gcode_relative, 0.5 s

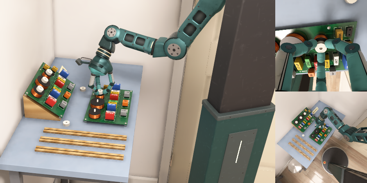R 318 366 51, 0 -1 -100, 48 -88 1, 19, tips 0 -18 152, 15 9 152, -15 9 151. Base. Camera -1089 795 949, 79 -33 -52, -35 -93 7

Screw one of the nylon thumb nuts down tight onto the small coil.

G91 G1 X0.4 Y0.1 Z-0.1 A0.5 B0.2 C-41.3 S22.3
M100 (thumb) 0.0 -13.2 5.5
M100 (index) 14.1 9.8 6.9
M100 (middle) -12.0 8.0 6.9
